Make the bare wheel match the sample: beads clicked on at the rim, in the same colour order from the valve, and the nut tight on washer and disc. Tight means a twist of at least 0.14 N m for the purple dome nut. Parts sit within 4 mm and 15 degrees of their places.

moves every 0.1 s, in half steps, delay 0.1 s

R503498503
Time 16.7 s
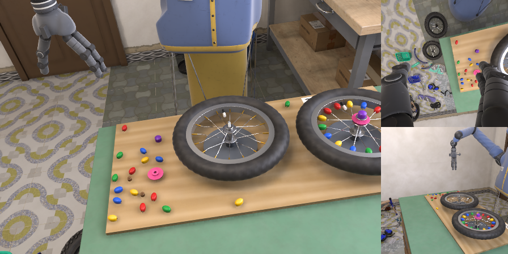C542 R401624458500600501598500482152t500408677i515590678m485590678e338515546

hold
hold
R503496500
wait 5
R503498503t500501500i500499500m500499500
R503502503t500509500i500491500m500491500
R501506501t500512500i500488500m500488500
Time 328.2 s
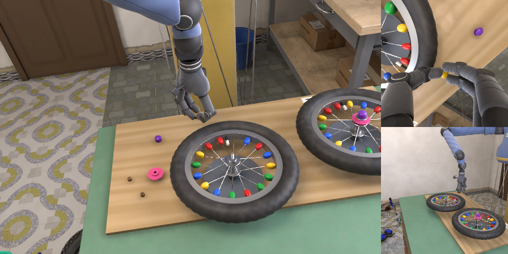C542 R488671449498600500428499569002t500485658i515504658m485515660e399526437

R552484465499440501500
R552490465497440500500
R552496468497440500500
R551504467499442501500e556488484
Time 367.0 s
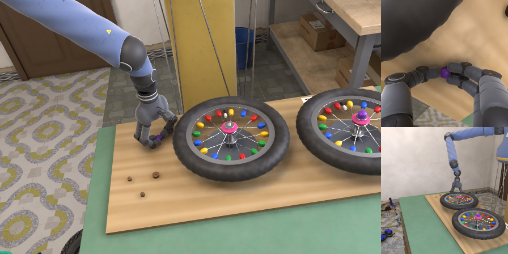C542 R453696453500600500426500433011t500481658i515514659m485514659e368541456

R503486503
R504472502
R510452499500498500500
R516436496500496500500e499464496
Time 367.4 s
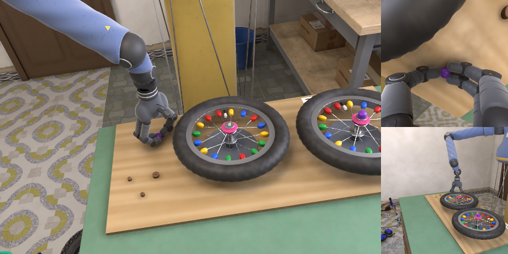C542 R453693453500600500426500433011t500481658i515515660m485514659e367540456

R530420494500492500500e508454488
R543416490500490500500e518452481
R563424486501484501500e541464468
R580438481500478503500e566470453
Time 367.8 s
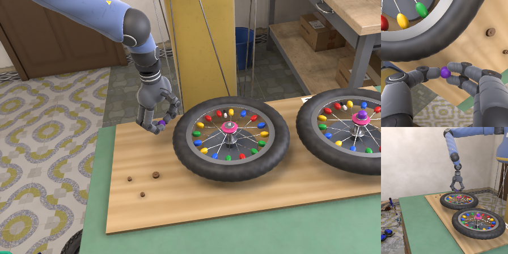C542 R460677451501600500430501429011t500481658i515515660m485515659e368531454

R596456477500474503500
R602468472501474501500
R603476473501474501500
R602478474500474500500
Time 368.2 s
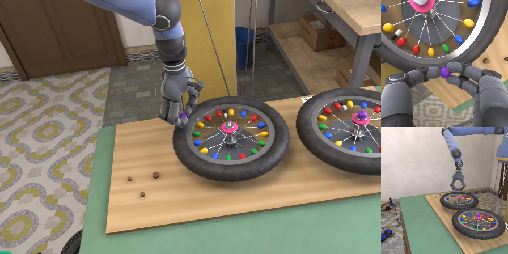C542 R477669446500600500442500418011t500481658i515515660m485515659e385526444

R603478476499472499500e592490461
R599480477500474500500e592486464
R590482477500476500500
R579488479500480500500
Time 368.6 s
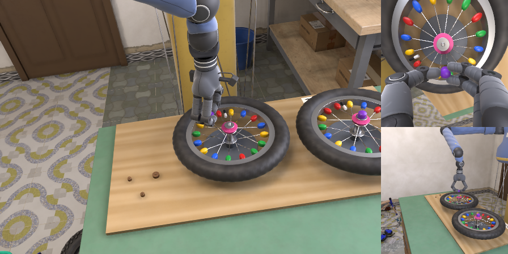C542 R501665440500600501461500408011t500481658i515515660m485514659e406524435

R557498485499484499500
R539508492499490499500
R519508497
R508502500
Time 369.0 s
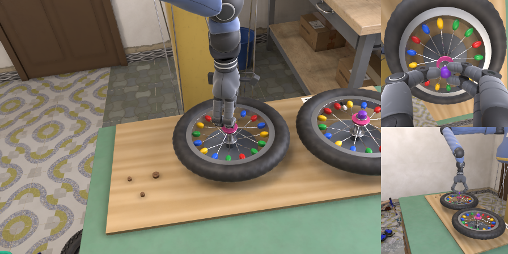C542 R512665437500600501471500404011t500481658i515515660m485514659e418524432

hold
hold
R501500504500496500500
R501504504
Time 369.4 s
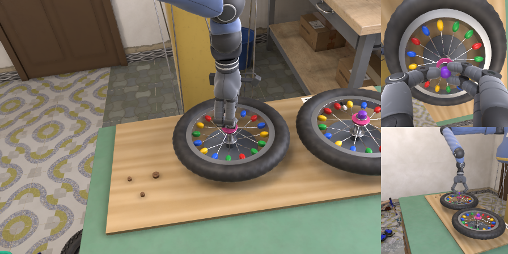C542 R512665437500600500471500404011t500481658i515515660m485514659e419524432

R500506503500496500500
R500506503499496501500
R500506503
R503508503500498500500
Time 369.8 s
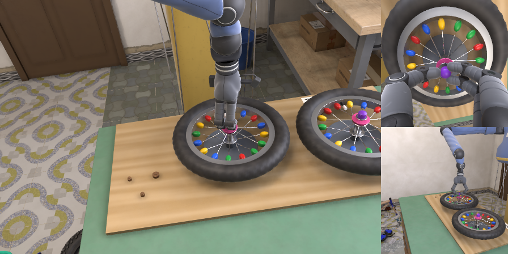C542 R512667437500600500474500403011t500481658i515515660m485514659e419525432

R503508503
R503508503
Rt500503499i500495498m500495498
hold
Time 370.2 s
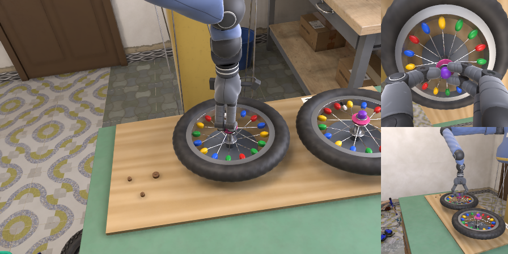C542 R512669437500600500475500403010t500482658i515514660m485514660e420526432

hold
R503496503500542500500
R504496502500582500500
R504498502500600500500e484532506
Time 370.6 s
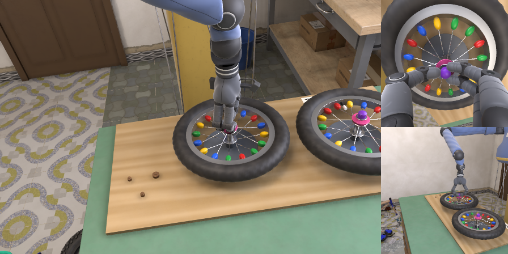C542 R512670437500600501457501410010t500481658i515513660m485514660e419528432

R504498502500602500500
R504496502500604500500
R501496501500604500500e486530508
R501498501500604500500
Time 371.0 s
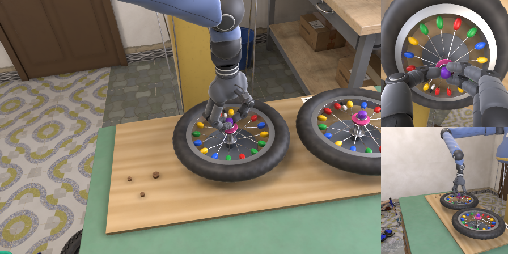C542 R512670437501600501407501462009t500482658i515513659m485514660e416534433

R503498500499604501500
R501496501499602501500
R501496501500602500500e490522507
R501498501500602500500
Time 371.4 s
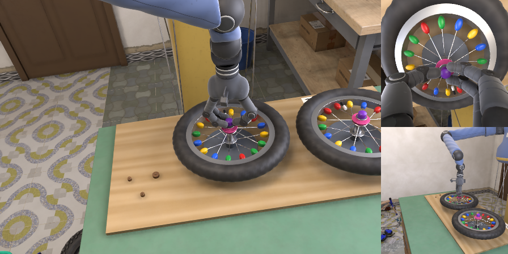C542 R512670436500600500406500535009t500482658i515513660m485514660e413540435

R500496500500602500500
R500496500500602500500
R500496500500602500500
R500496500500602500500e493520507
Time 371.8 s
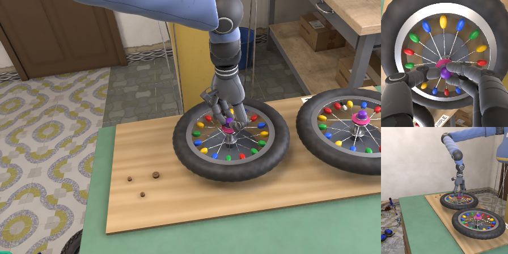C542 R512670436501600500455500589009t500481658i515513660m485514660e410545436

R499498501500602500500
R499496501500600500500
R499496501501600501500
R500496503501602501500
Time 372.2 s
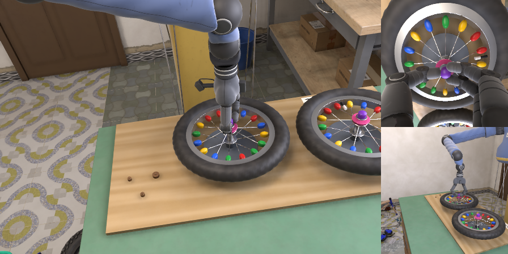C542 R511670436501600500526500596009t500481658i515513660m485514660e409550438

R500496503500602500500e491520508
R498496504500600500500
R498496504500598500500
R500496503500598500500
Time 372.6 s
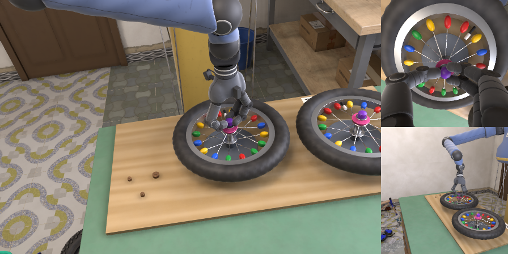C542 R511670436500600500584500554009t500481658i515513660m485514660e408555439

R500496503500596500500e495516507
R498496504500596500500
R501496504500598500500
R501496504500598500500e494512505
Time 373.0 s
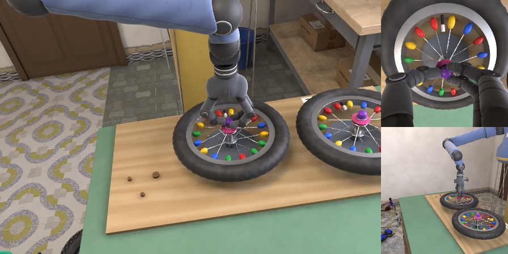C542 R511670437500600500599500486009t500482658i515513660m485514660e407559441

R501496504500594500500e500484494
R501496504500592500500e500482494
R501496504500594500500
R501496504501596499500
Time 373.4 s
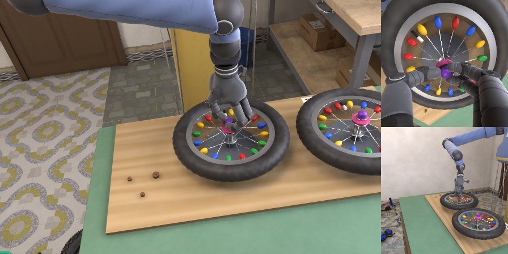C542 R511670437499600500568500426009t500482658i515513660m485514660e408558440

R501496504500572497500e493512507
R500496503499534499500
hold
R500496503500500500500
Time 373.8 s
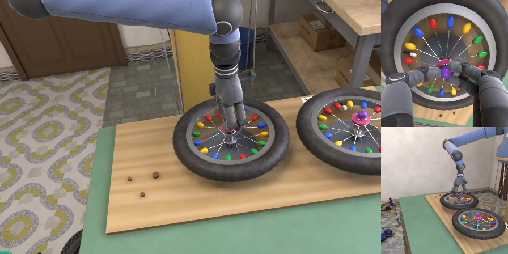C542 R511670437500600500532500405009t500482658i515513660m485514660e407560441

Rt500503500
R500496503500498500500t500501500i500498499m500498499
R500496503500494500500t500500499i500501500m500501500e499486496
R500496503500474500500t500498499i500502500m500502500e506462486
R500498503499444501500t500497500i500503500m500503500
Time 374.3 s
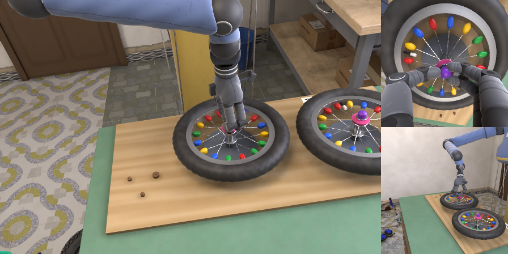C542 R511670437500600500533500405010t500481659i515514660m485514660e407559441

R500496503500422500500t500496500i500503500m500504500e500472492
R500498503500410500500t500496501i500506500m500506500
R500496500500402500500t500498500i500506499m500506500
R499498501500400500500i500504500m500504500e503478494
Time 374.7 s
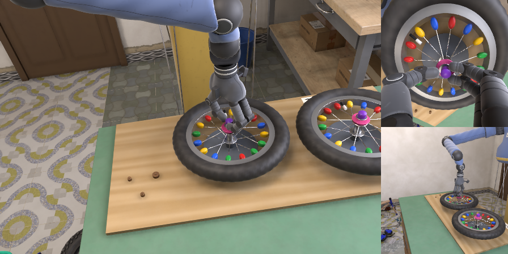C542 R511670437500600500574500433019t500477658i515519660m485519660e408552439

R501496499500398500500i500501500m500501500
R501496499500398500500
R503498500500398500500e505478493
R503496500499400501500
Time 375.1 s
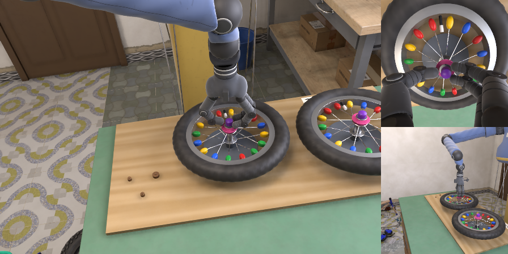C542 R511670437500600500600500501023t500476658i515522660m485522660e409548437

R503496500499400501500
R504498502500398500500e507476493
R501498501500398500500
R501496501500398500500
